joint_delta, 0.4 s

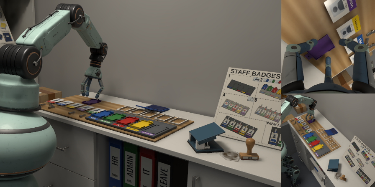R joints -18 51 67 3 71 -103, 510 200 60, -30 0 -95, -48 87 15, 66, tips 0 -41 147, 35 20 147, -36 21 146. Torso joints 281. Base. Camera -708 -1054 477, 78 58 -23, 60 -80 2

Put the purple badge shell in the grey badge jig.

R497514489503493502500t500500500i499500500m500500500 B500500500
